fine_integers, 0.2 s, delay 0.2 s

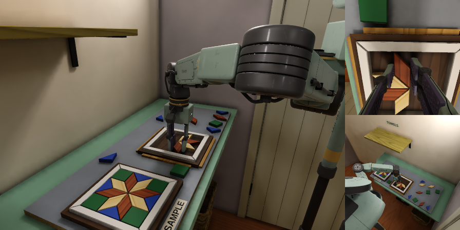R 601 62 797, 0 0 -100, 100 2 0, 30. Base. Camera 371 670 1164, 36 -86 -37, -92 -39 2
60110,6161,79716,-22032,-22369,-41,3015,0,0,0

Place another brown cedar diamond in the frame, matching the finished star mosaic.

60101,6172,79595,-22025,-22374,-38,4532,-1,0,0
